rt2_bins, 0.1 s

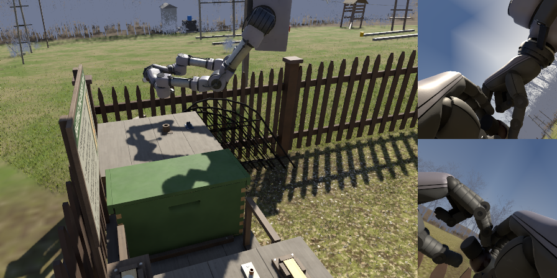R 714 -20 242, 60 54 -59, 56 24 79, 26, tips 16 26 124, 22 67 125, 5 67 125, -12 43 55, -28 40 51. L 684 3 255, 72 -57 -39, -10 47 -88, 30, tips 15 -24 124, 22 -69 125, 5 -70 126, -11 -40 66, -27 -37 59. Base. Camera -51 1675 783, 20 -86 -47, -98 -22 -1

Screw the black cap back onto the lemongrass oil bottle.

0 128 128 128 137 120 123 226 128 128 128 128 128 128 128 128 128 128 128 128 128 128 128 128 128 128 104 148 140 175 128 128 128 128 128 128 128 128 128 128 128 128 128 128 128 128 128 128
